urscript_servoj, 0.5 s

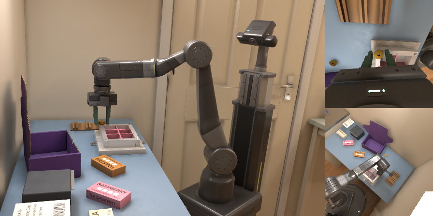R joints 41 25 70 0 85 70, 388 -371 66, -1 0 -100, -93 36 1, 36. Torso joints 220. Base. Camera 1125 685 487, -69 -67 -26, -71 70 7
servoj([0.7114, 0.4352, 1.2263, -0.0063, 1.4829, 1.2242])
rq_move(171)
set_torso([0.220])
set_base([0.000, 0.000, 0.0000])

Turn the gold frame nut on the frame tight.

servoj([0.7121, 0.4324, 1.2311, -0.0053, 1.4749, 0.1161])
set_base([0.000, 0.000, -0.0001])
